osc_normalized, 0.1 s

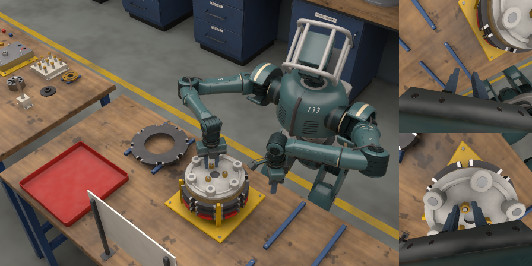R 441 -178 181, 0 0 -100, -78 63 0, 29. L 420 91 232, 0 1 -100, -73 -69 0, 29. Base. Camera 1380 627 1490, -54 -50 -68, -65 76 -3

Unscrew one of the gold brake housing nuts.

[0.000, 0.000, 0.000, 0.000, 0.001, -0.357, 0.47, 0.000, 0.000, 0.000, 0.000, 0.000, 0.000, 0.47, 0.000, 0.000, 0.000]
